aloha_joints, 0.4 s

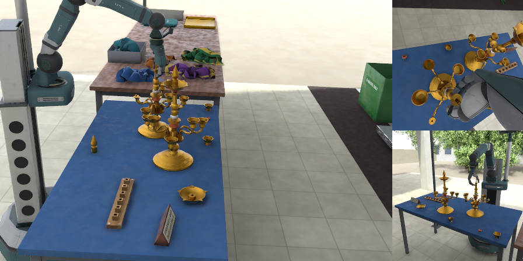R joints 15 20 92 68 60, 543 -88 319, -16 58 -80, 21 -77 -60, 31, tips 16 24 123, 22 69 125, 4 71 125. Torso joints 582. Base. Camera 260 -2044 931, 22 88 -42, 97 -22 4
[0.256, 0.345, 1.609, 1.187, 1.053, 0.33, 0.016, 0.024, 0.123, 0.022, 0.069, 0.125, 0.004, 0.071, 0.125, 0.582, 0.000, 0.000, 0.000]

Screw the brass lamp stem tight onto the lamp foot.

[0.222, 0.423, 1.494, 1.227, 0.185, 0.32, 0.015, 0.025, 0.123, 0.022, 0.069, 0.125, 0.004, 0.071, 0.125, 0.582, 0.000, 0.000, -0.001]
